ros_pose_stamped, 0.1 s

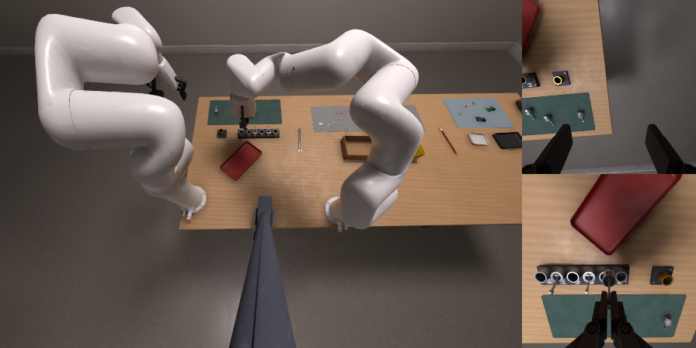R 417 119 134, 0 0 -100, -9 100 0, 4. L 443 419 230, 0 0 -100, 0 100 0, 89. Camera -103 5 783, 37 3 -93, 8 -100 0
right_pose: {position: {x: 0.4167, y: 0.1195, z: 0.1344}, orientation: {x: 0.047, y: -0.999, z: -0.001, w: 0.001}}
right_gripper: {position: 0.0040}
left_pose: {position: {x: 0.4434, y: 0.4194, z: 0.2302}, orientation: {x: 0.000, y: -1.000, z: 0.000, w: 0.000}}
left_gripper: {position: 0.0890}

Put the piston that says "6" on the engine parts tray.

right_pose: {position: {x: 0.3594, y: 0.1288, z: 0.1375}, orientation: {x: 0.047, y: -0.999, z: 0.000, w: 0.001}}
right_gripper: {position: 0.0000}
left_pose: {position: {x: 0.4434, y: 0.4193, z: 0.2303}, orientation: {x: 0.000, y: -1.000, z: 0.000, w: 0.000}}
